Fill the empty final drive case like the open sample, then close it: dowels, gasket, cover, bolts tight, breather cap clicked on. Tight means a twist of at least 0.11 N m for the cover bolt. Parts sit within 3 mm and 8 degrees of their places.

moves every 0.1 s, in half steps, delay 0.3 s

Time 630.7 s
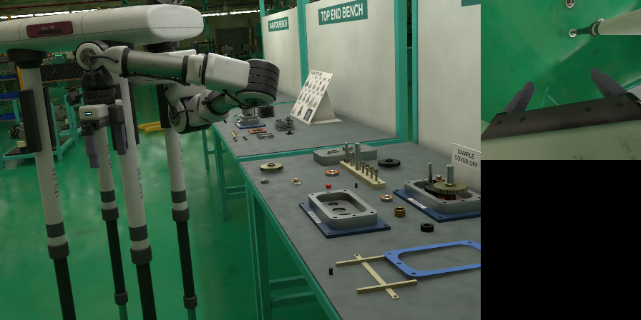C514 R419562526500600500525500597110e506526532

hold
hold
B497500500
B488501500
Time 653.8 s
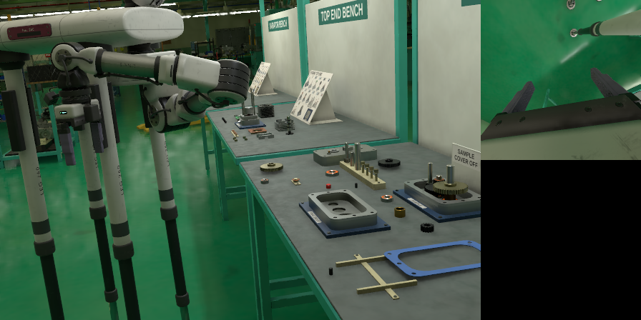C514 R405562533500600500525500597110e492526538

hold
hold
hold
hold
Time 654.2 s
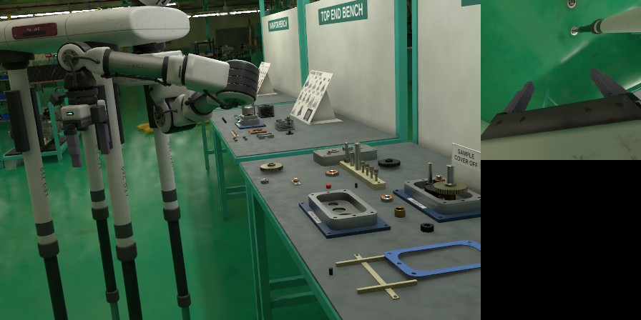C514 R407562531500600500525500597110e495526536

hold
hold
hold
B505499500
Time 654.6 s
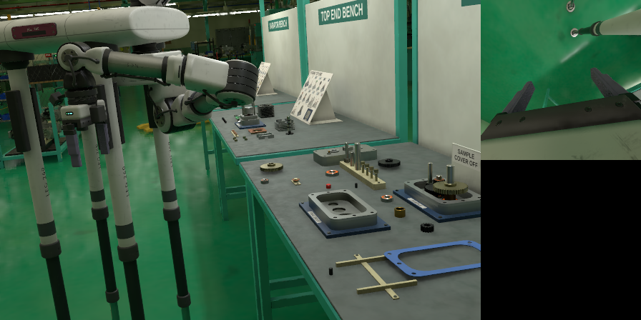C514 R407562531500600500525500597110e495526536

B515496500
B523493500
B523493500
hold
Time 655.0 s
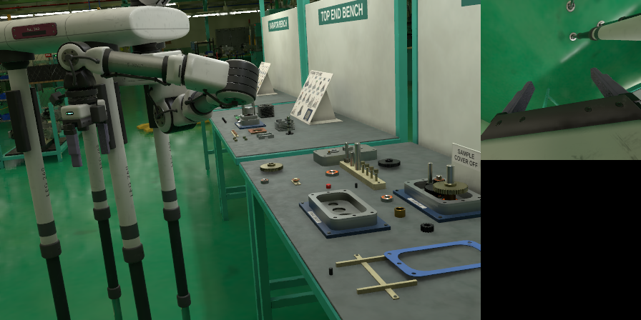C514 R409562530501600500525500597110e497526535

hold
hold
hold
hold
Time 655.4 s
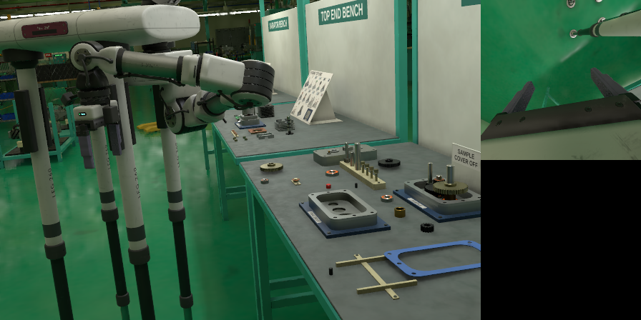C514 R416562526500600500525500597110e503526532

hold
hold
hold
hold
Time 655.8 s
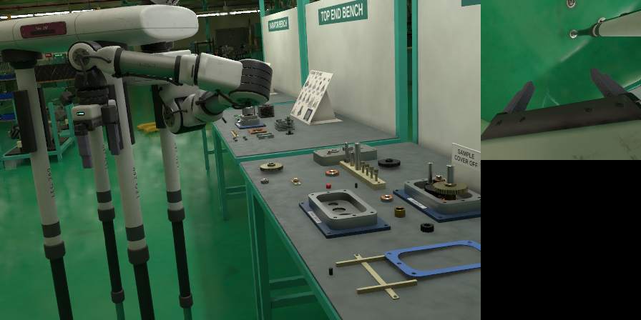C514 R415562526500600500525500597110e502526532

B496501500
B487504500
B478507500
B478507500
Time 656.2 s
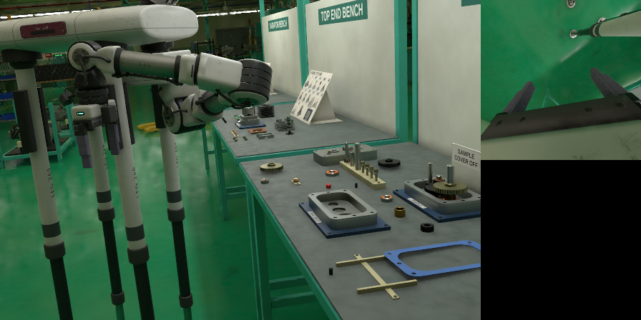C514 R415562527500600500525500597110e502526532

hold
hold
hold
hold
